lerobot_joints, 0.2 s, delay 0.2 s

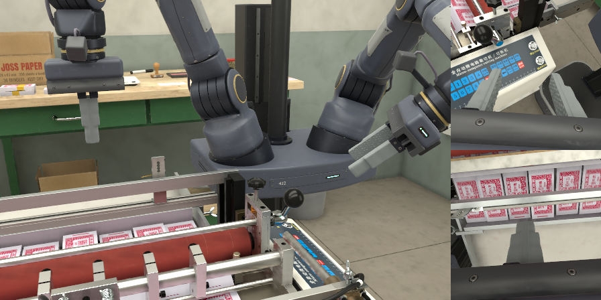R joints 39 6 3 88 -17 75 -33, 342 -505 239, -1 0 -100, 0 -100 0, 0. L joints -26 58 -11 58 36 88 72, 492 -104 201, -45 -59 -67, -83 55 7, 58. Torso joints 483. Camera 1033 -507 427, -90 30 -31, 32 95 -1
{"right_j1.pos": 38.7, "right_j2.pos": 6.3, "right_j3.pos": 2.7, "right_j4.pos": 87.5, "right_j5.pos": -17.2, "right_j6.pos": 74.9, "right_j7.pos": -33.0, "right_grip.pos": 0, "left_j1.pos": -26.0, "left_j2.pos": 58.0, "left_j3.pos": -11.2, "left_j4.pos": 57.8, "left_j5.pos": 36.1, "left_j6.pos": 87.7, "left_j7.pos": 72.3, "left_grip.pos": 52, "t1.pos": 483.3}

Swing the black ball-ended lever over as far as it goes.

{"right_j1.pos": 31.9, "right_j2.pos": 16.9, "right_j3.pos": 5.4, "right_j4.pos": 82.5, "right_j5.pos": -20.4, "right_j6.pos": 72.4, "right_j7.pos": -22.1, "right_grip.pos": 0, "left_j1.pos": -20.4, "left_j2.pos": 61.9, "left_j3.pos": -4.7, "left_j4.pos": 69.6, "left_j5.pos": 59.2, "left_j6.pos": 69.4, "left_j7.pos": 84.9, "left_grip.pos": 52, "t1.pos": 483.3}
